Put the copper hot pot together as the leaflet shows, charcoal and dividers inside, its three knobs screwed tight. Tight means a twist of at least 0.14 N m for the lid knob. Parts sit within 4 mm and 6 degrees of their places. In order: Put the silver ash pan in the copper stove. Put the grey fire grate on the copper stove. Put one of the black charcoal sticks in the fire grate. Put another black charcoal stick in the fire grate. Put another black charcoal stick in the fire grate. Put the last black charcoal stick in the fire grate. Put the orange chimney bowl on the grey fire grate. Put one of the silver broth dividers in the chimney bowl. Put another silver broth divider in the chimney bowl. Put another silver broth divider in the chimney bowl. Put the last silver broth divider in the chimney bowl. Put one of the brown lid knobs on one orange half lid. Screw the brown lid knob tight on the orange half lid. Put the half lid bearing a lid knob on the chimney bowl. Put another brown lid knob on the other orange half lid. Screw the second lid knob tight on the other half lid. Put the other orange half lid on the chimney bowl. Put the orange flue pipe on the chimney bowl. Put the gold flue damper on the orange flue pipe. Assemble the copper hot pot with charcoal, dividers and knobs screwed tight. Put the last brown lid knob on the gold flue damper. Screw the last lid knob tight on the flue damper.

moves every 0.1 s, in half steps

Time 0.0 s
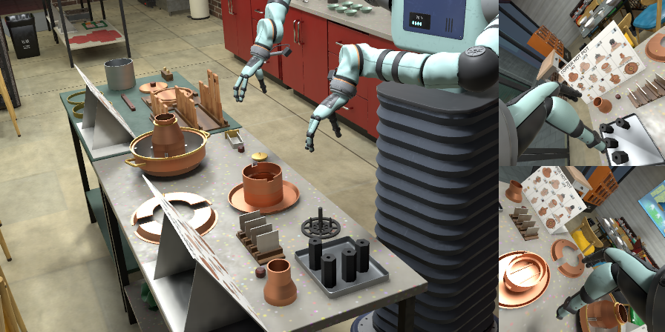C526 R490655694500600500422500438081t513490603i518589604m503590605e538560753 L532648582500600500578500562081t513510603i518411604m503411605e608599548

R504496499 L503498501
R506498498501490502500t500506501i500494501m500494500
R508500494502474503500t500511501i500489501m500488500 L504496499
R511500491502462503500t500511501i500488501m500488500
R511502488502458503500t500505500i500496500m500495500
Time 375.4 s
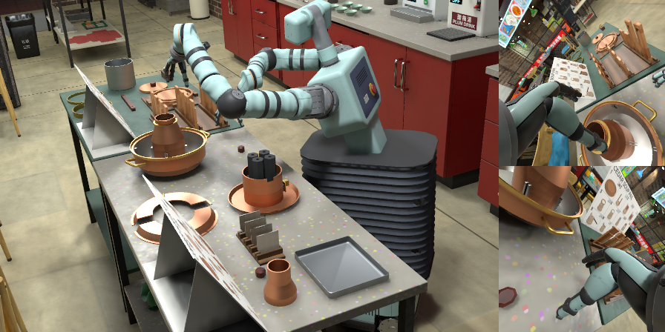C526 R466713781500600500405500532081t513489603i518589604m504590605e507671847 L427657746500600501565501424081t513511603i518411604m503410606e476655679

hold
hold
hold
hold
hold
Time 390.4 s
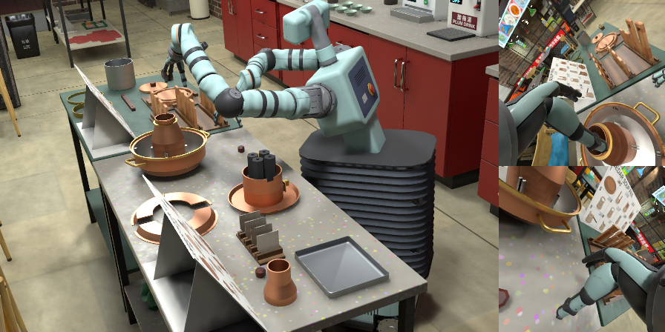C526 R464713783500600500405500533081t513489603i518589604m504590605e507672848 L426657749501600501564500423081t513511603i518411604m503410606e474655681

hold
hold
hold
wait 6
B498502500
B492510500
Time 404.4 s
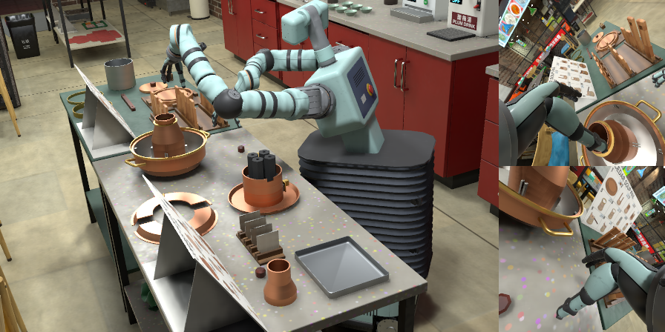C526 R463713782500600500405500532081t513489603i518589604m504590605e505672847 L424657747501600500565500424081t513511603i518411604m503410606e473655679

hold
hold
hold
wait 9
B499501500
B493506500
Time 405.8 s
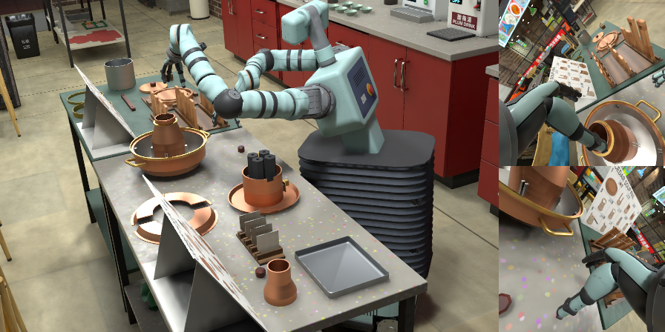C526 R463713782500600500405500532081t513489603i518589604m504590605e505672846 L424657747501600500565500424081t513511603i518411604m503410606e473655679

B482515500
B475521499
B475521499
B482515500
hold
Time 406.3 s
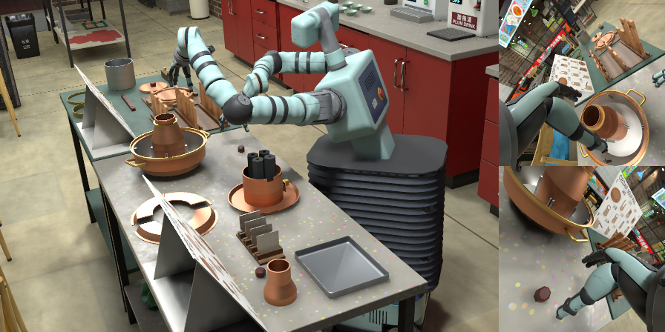C526 R471713767500600501405499532081t513489603i518589604m504590605e512672834 L432657732500600501565501424081t513511603i518411604m503410606e480655666

hold
hold
hold
L511490488
hold
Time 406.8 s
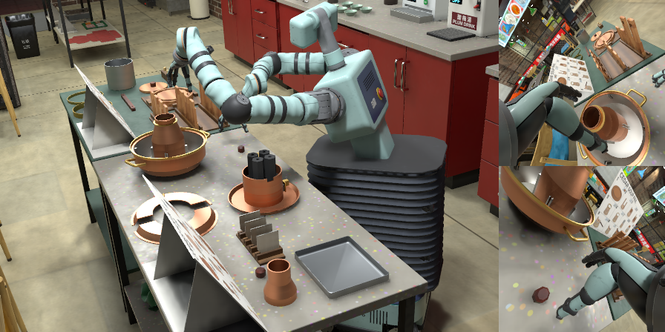C526 R470713769500600500405500532081t513489603i518589604m504590605e512672834 L431657734500600501565500424081t513511603i518411604m503410606e480655666

hold
hold
hold
hold
hold
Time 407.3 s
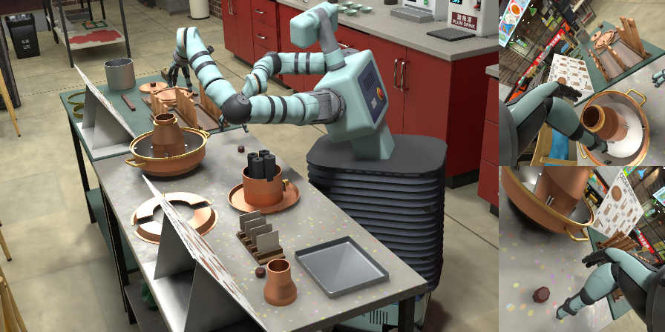C526 R470713769500600500405500532081t513489603i518589604m504590605e512672834 L431657734501600500565500424081t513511603i518411604m503410606e480655666

hold
hold
B504496500
B513487500
B522479500
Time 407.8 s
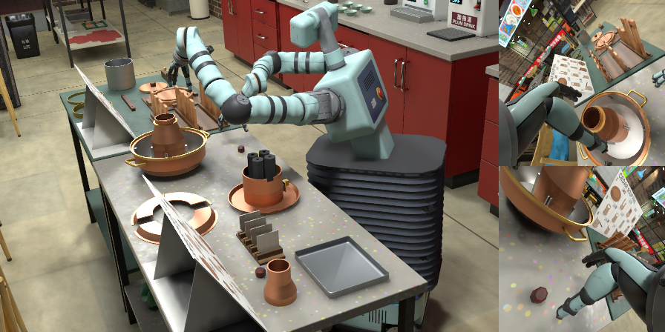C526 R469713771500600501405500532081t513489603i518589604m504590605e511672837 L430657736500600501565501424081t513511603i518411604m503410606e479655670

B525476500
B521479499
B511489499
hold
hold
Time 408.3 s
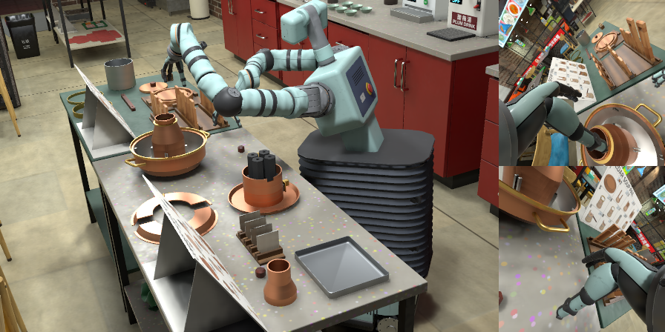C526 R463714785500600499405501532081t513489603i518589604m504590605e506671848 L425658750501600500564499423081t513511603i518411604m503410606e474655680

hold
hold
hold
hold
hold
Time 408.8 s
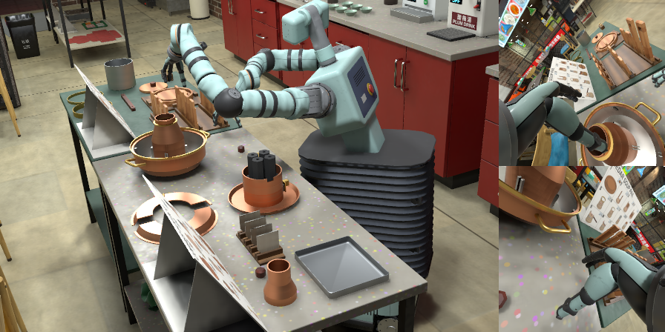C526 R464714784500600500405500532081t513489603i518589604m504590605e506672848 L425658749501600500564500423081t513511603i518411604m503410606e474655681

hold
hold
hold
hold
hold
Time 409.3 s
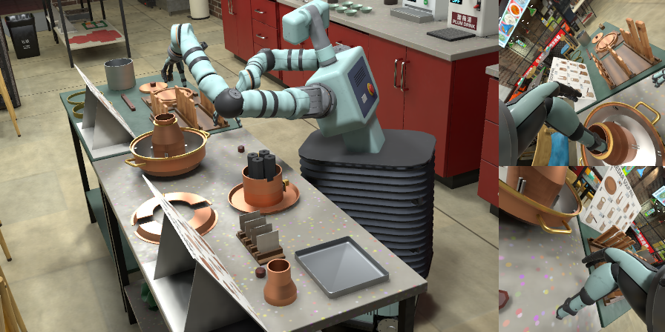C526 R464713783500600500405500532081t513489603i518589604m504590605e506672848 L425657748501600500564500424081t513511603i518411604m503410606e474655680

hold
hold
hold
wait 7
B496504500
B486514500
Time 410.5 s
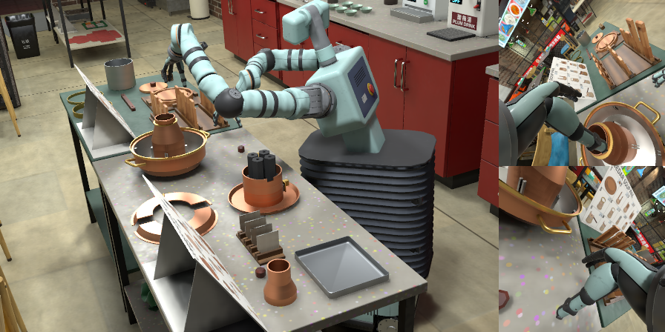C526 R464714783500600500405500532081t513489603i518589604m504590605e507672847 L425658748501600500564500424081t513511603i518411604m503410606e474655680

B477523499
B475526499
B480521499
B489511500
hold
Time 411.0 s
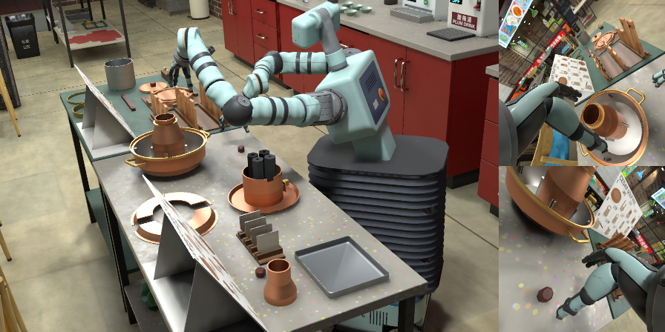C526 R471713767500600501405500533081t513489603i518589604m504590605e513672833 L432657732500600501564501423081t513511603i518411604m503410606e479655666

hold
hold
hold
hold
hold
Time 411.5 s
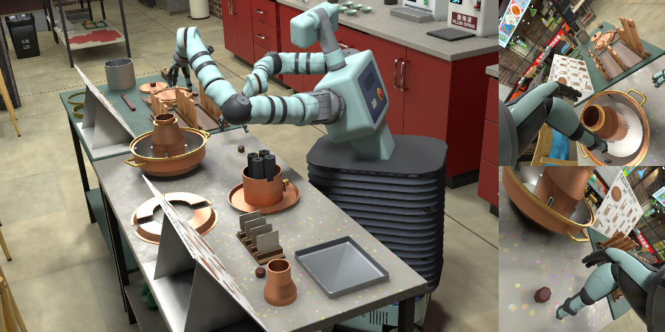C526 R470713768500600500405500532081t513489603i518589604m504590605e512672833 L431657733500600501564500423081t513511603i518411604m503410606e480655666

hold
hold
hold
hold
hold
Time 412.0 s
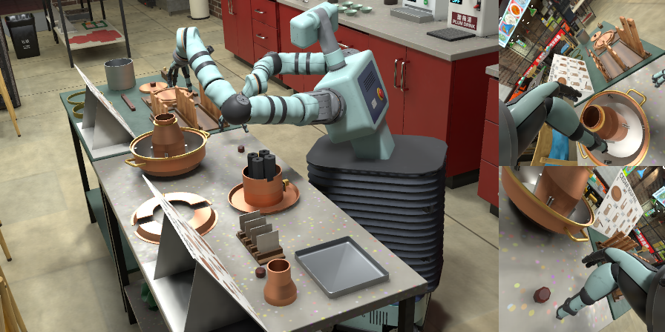C526 R470713769500600500405500533081t513489603i518589604m504590605e512672833 L431657734501600501564500423081t513511603i518411604m503410606e480655666

hold
B503498500
B511490501
B521481502
B526476502
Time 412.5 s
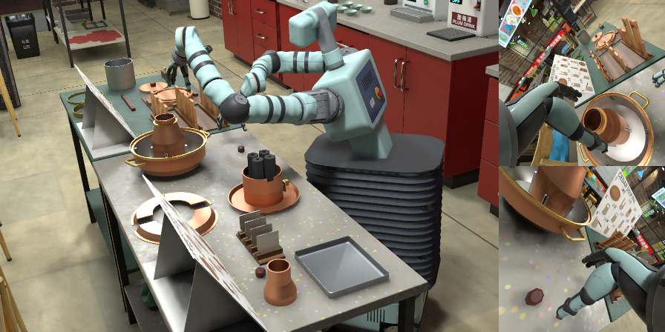C526 R467713773500600500405500532081t513489603i518589604m504590605e509672839 L429657738500600501565501424081t513511603i518411604m503410606e477655672

B523479501
B513488501
hold
hold
hold
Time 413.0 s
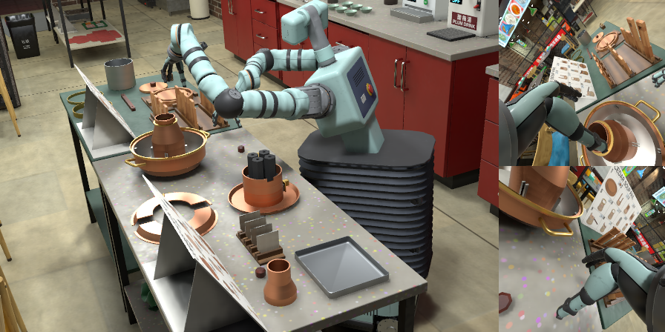C526 R464713781500600500405500532081t513489603i518589604m504590605e505671846 L426657746500600501565501424081t513511603i518411604m503410606e474655678

hold
hold
R501498504
hold
hold
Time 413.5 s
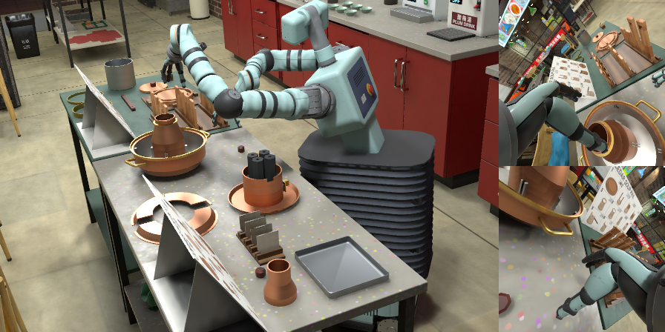C526 R463713782500600500405500532081t513489603i518589604m504590605e506672847 L425657747501600500565500424081t513511603i518411604m503410606e474655679

hold
hold
hold
hold
hold
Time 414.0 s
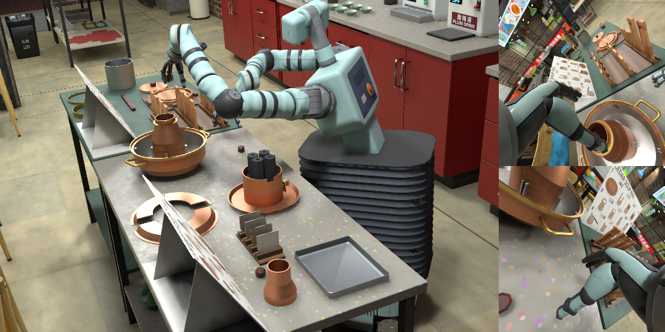C526 R463714782500600500405500532081t513489603i518589604m504590605e506672847 L425657747501600501565500424081t513511603i518411604m503410606e474655679

hold
hold
hold
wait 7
B495505500
B484514499
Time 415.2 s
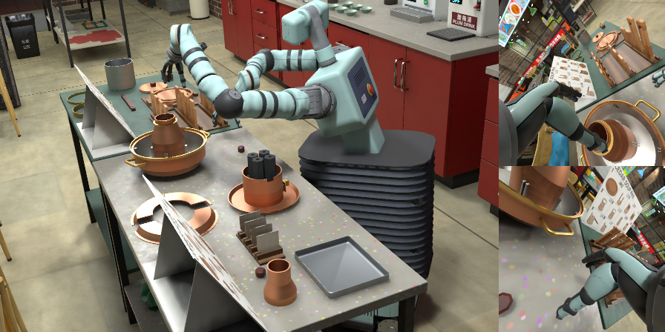C526 R463714781500600499405500532081t513489603i518589604m504590605e506672845 L425658746501600500565500424081t513511603i518411604m503410606e474655678

B476521499
B475522500
B482516500
hold
hold
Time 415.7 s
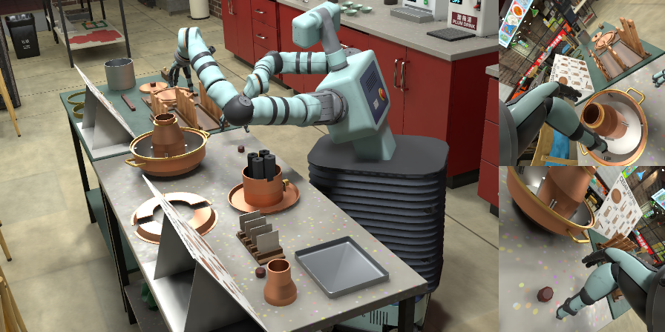C526 R470713767500600501405499532081t513489603i518589604m504590605e512672834 L432657732500600501565501424081t513511603i518411604m503410606e480655667

hold
hold
hold
hold
hold
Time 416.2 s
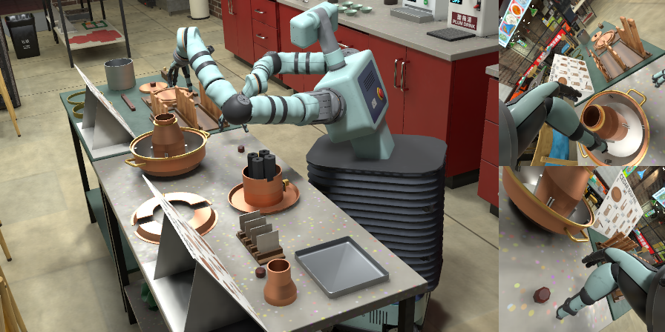C526 R470713769500600500405500532081t513489603i518589604m504590605e512672834 L431657733500600501565500424081t513511603i518411604m503410606e480655666

hold
hold
hold
hold
hold
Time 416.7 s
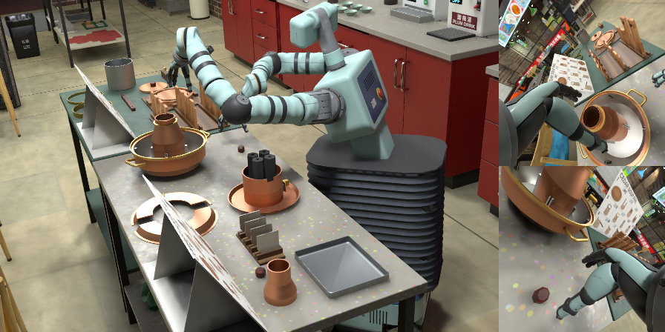C526 R470713769500600500405500532081t513489603i518589604m504590605e512672834 L431657734501600501565500424081t513511603i518411604m503410606e480655666

hold
hold
B502498500
B510490500
B520480499
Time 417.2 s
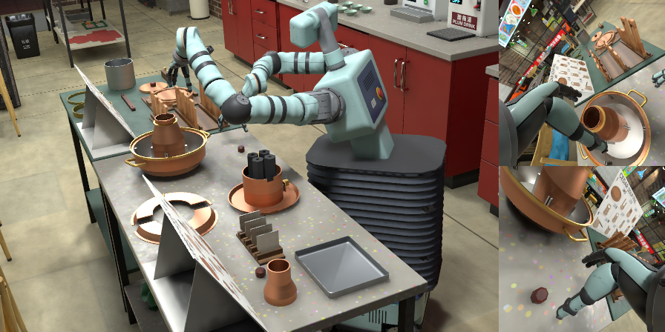C526 R469713770500600501405500532081t513489603i518589604m504590605e511672837 L431657735500600501565501424081t513511603i518411604m503410606e479655669

B524476499
B521479499
B512489499
hold
hold
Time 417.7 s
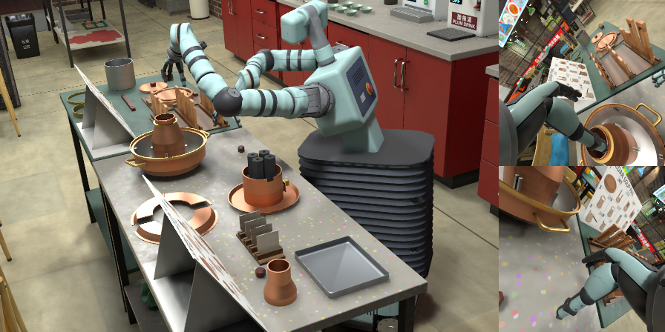C526 R464714784500600499405500532081t513489603i518589604m504590605e506671847 L425657749501600500564500423081t513511603i518411604m503410606e474655680

hold
hold
hold
hold
hold
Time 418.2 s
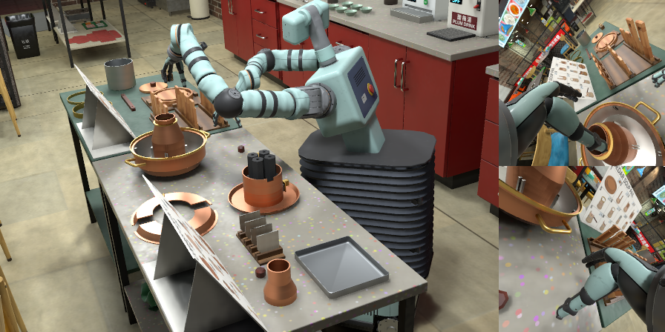C526 R464714783500600500405500533081t513489603i518589604m504590605e507672848 L425658748501600500564500423081t513511603i518411604m503410606e474655680

hold
hold
hold
hold
hold
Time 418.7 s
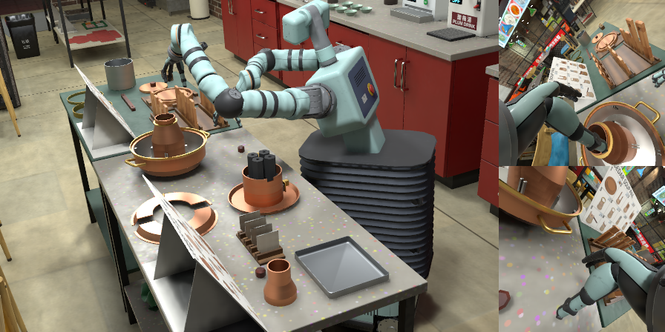C526 R464714783500600500405500532081t513489603i518589604m504590605e507672847 L425657748501600500564500423081t513511603i518411604m503410606e474655680

hold
hold
hold
hold
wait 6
B499501500
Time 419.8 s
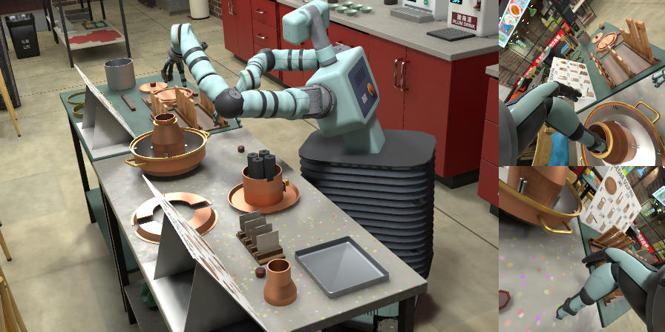C526 R464713783500600500405500532081t513489603i518589604m504590605e507672847 L425657748501600501564500423081t513511603i518411604m503410606e474655680

B493507500
B484516500
B478523499
B478523499
B484516500
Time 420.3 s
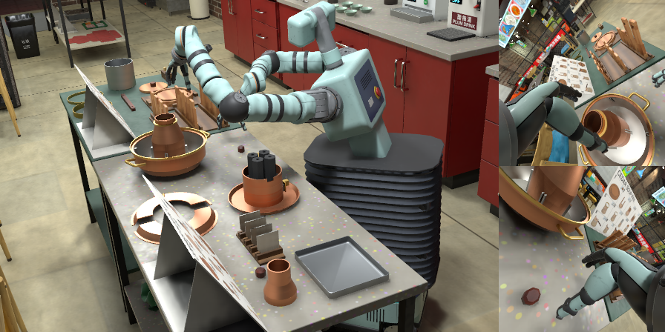C526 R469713771500600500405500533081t513489603i518589604m504590605e511671836 L430657736500600501564501423081t513511603i518411604m503410606e479655669

hold
hold
hold
hold
hold
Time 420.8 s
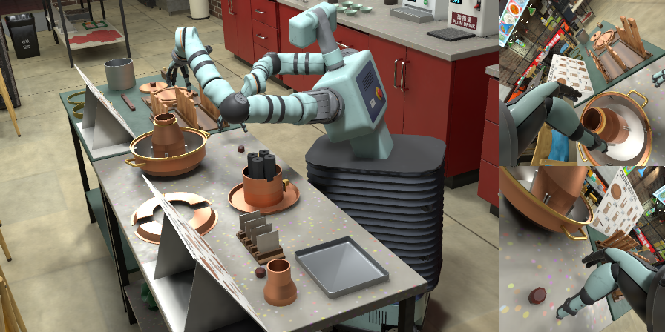C526 R469714770500600499405500533081t513489603i518589604m504590605e512672834 L430658736501600500564500423081t513511603i518411604m503410606e479655667

hold
hold
hold
hold
hold
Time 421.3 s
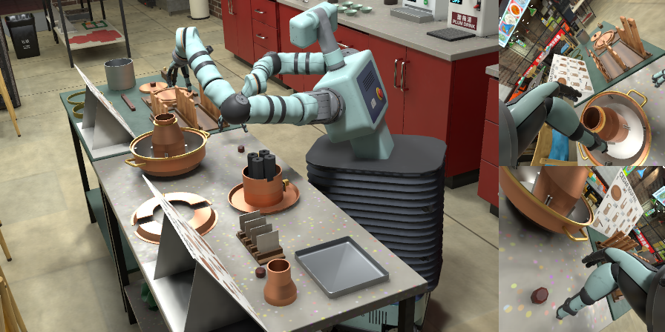C526 R469714770500600500405500533081t513489603i518589604m504590605e512672834 L430657735501600500564500423081t513511603i518411604m503410606e479655667

hold
hold
hold
B504496500
B513486501
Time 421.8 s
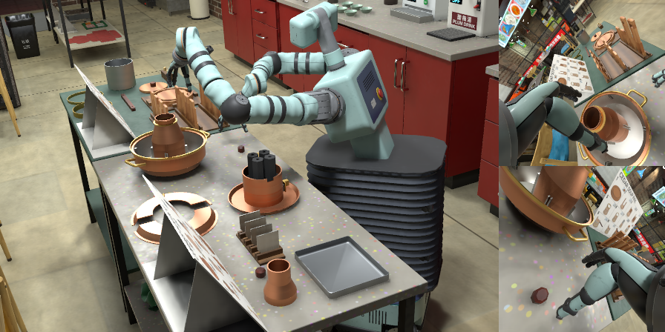C526 R469713770500600500405500533081t513489603i518589604m504590605e512672835 L430657735500600501564500423081t513511603i518411604m503410606e479655668

B522477501
B524475501
B519480501
B509490501
hold
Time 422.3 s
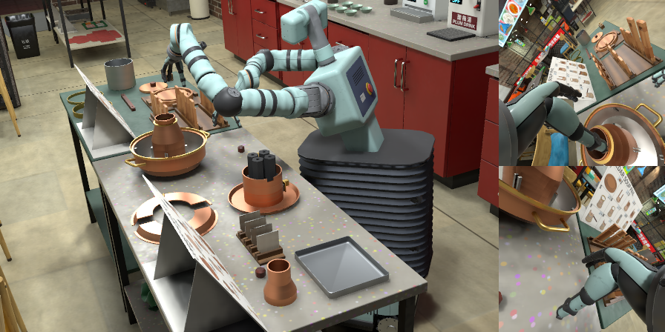C526 R463714785501600499405501532081t513489603i518589604m504590605e506672848 L424658750501600500565499424081t513511603i518411604m503410606e474655680

hold
hold
hold
hold
hold
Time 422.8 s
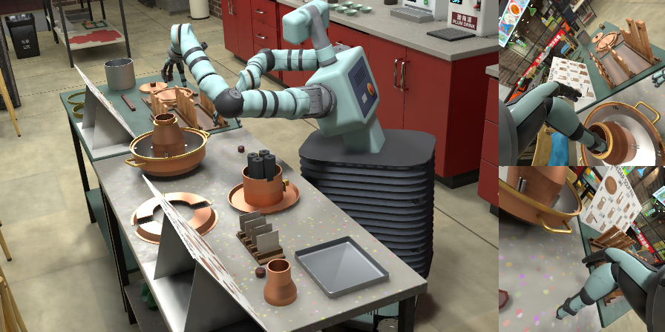C526 R464714783500600500405500532081t513489603i518589604m504590605e506672848 L425658748501600500565500424081t513511603i518411604m503410606e474655681

hold
hold
hold
hold
hold
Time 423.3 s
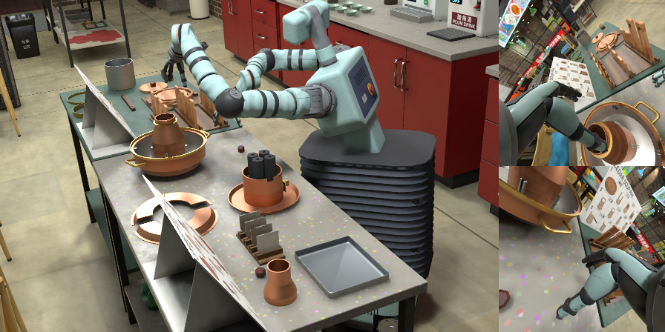C526 R464713783500600500405500532081t513489603i518589604m504590605e506672848 L425657748501600501565500424081t513511603i518411604m503410606e474655680

hold
hold
hold
hold
hold
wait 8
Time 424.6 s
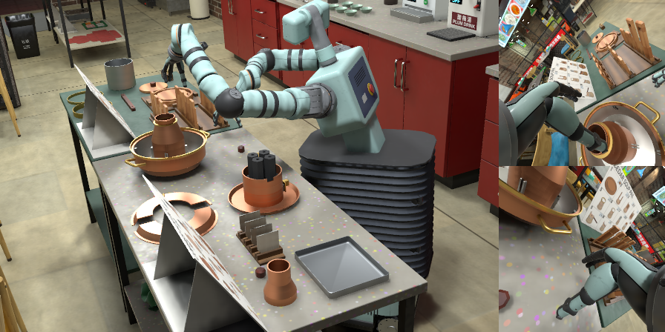C526 R464713783500600500405500532081t513489603i518589604m504590605e506672848 L425657748501600501565500424081t513511603i518411604m503410606e474655680

B494506500
B485517499
B478526498
B477527498
B482521499
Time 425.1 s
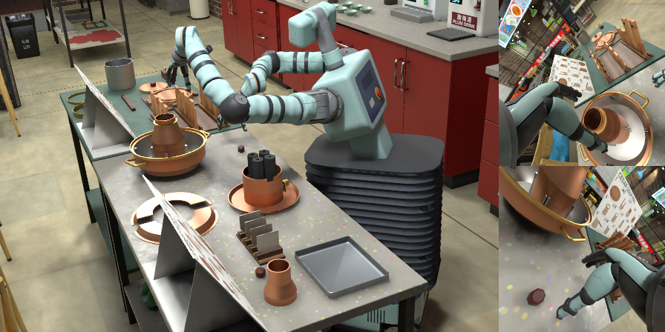C526 R469713769500600501405500532081t513489603i518589604m504590605e511671836 L431657733500600501564501423081t513511603i518411604m503410606e478655668

hold
hold
hold
hold
hold
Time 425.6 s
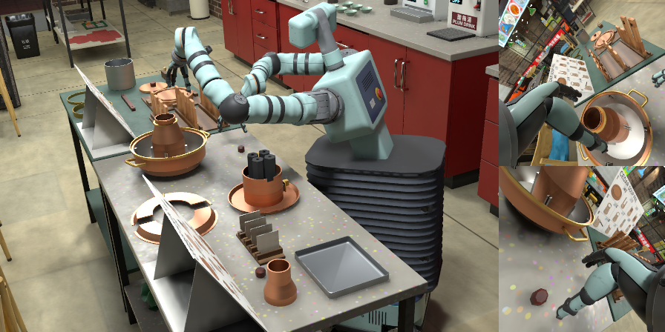C526 R469714770500600499405501533081t513489603i518589604m504590605e512672834 L430658735501600500564500423081t513511603i518411604m503410606e479655666

hold
hold
hold
hold
hold
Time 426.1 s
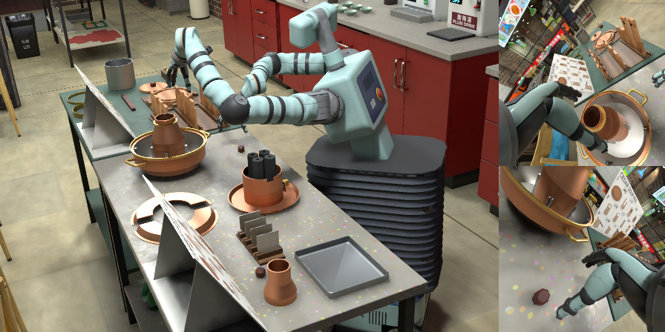C526 R469714769500600500405500533081t513489603i518589604m504590605e512672833 L430657734501600500564500423081t513511603i518411604m503410606e479655666

hold
hold
hold
B502498500
B509490501
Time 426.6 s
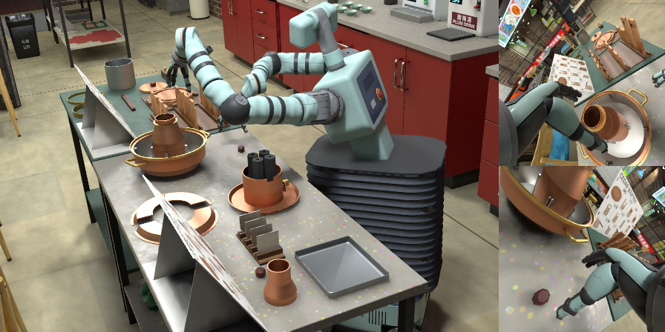C526 R469713769500600500405500533081t513489603i518589604m504590605e511672834 L430657734500600501564500423081t513511603i518411604m503410606e479655666

B517479501
B522473501
B521475501
B513485501
hold
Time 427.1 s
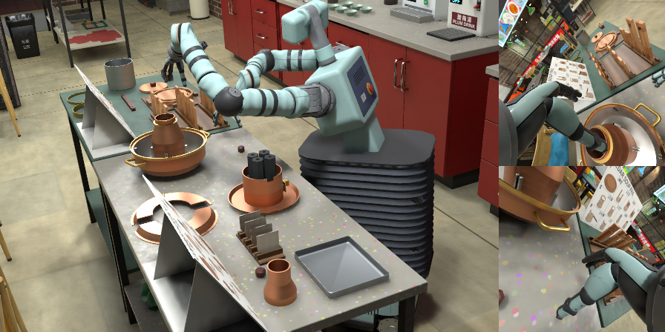C526 R464714785500600499405501532081t513489603i518589604m504590605e507672847 L425658750501600500565499424081t513511603i518411604m503410606e475655680

hold
hold
hold
hold
hold
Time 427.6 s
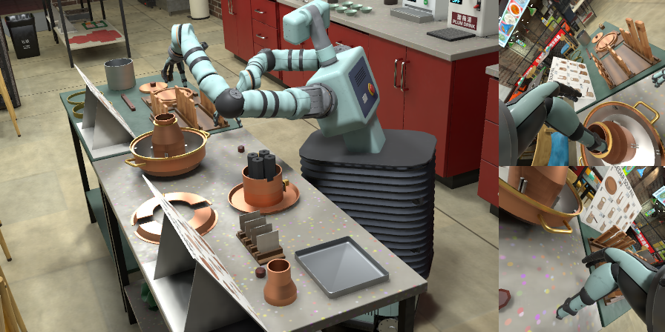C526 R464714783500600500405500532081t513489603i518589604m504590605e507672848 L426658748501600500565500424081t513511603i518411604m503410606e474655680

hold
hold
hold
hold
hold
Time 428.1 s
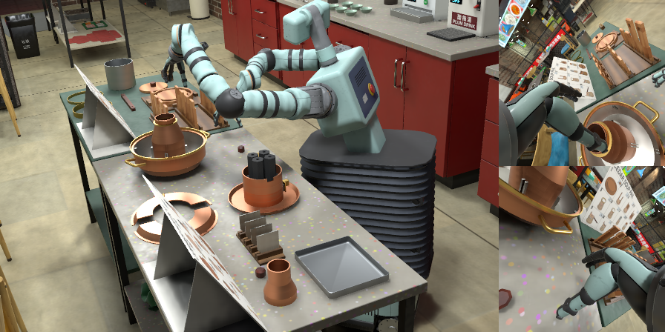C526 R464713783500600500405500532081t513489603i518589604m504590605e507672847 L426657748501600501565500424081t513511603i518411604m503410606e475655680

hold
hold
hold
hold
hold
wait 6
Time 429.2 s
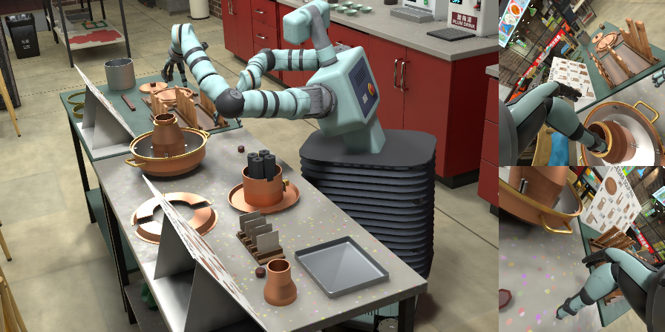C526 R464713783500600500405500532081t513489603i518589604m504590605e507672847 L426657747501600501565500424081t513511603i518411604m503410606e475655680

B498502500
B491510500
B483521500
B478527500
B479525500
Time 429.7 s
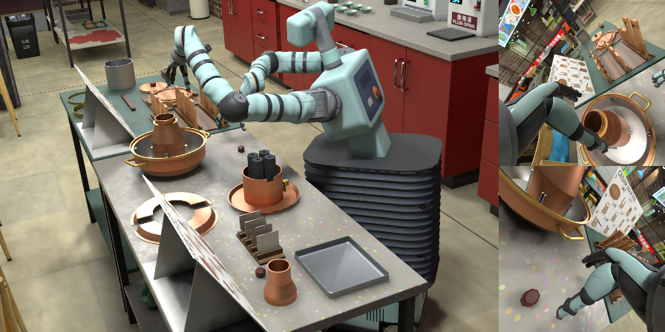C526 R468713773500600500405500532081t513489603i518589604m504590605e510671838 L429657738500600500565500424081t513511603i518411604m503410606e478655670

B486516500
hold
hold
hold
hold
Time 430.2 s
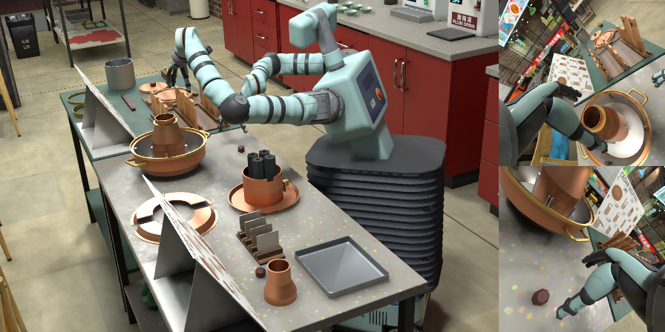C526 R469714769500600499405501532081t513489603i518589604m504590605e512672833 L430658735501600500564499424081t513511603i518411604m503410606e479655666

hold
hold
hold
hold
hold
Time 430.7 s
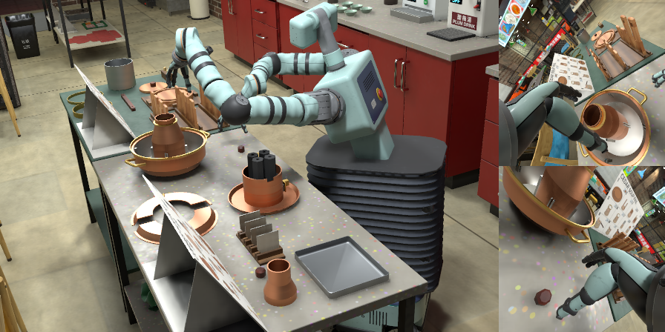C526 R469714768500600500405500532081t513489603i518589604m504590605e511672833 L430657733501600500565500424081t513511603i518411604m503410606e479655665

hold
hold
hold
hold
B504495500
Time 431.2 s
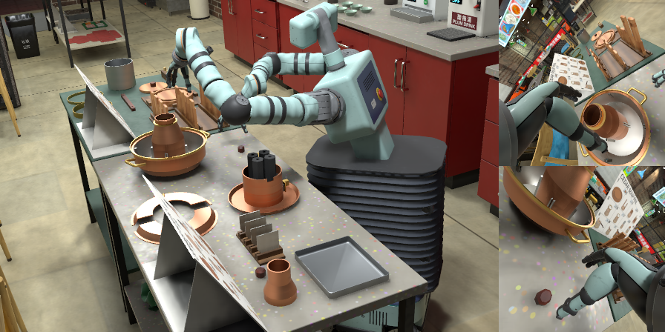C526 R469713768500600500405500532081t513489603i518589604m504590605e511672833 L430657733501600501565500424081t513511603i518411604m503410606e479655665

B513485500
B521476500
B523473499
B519478499
B510489500
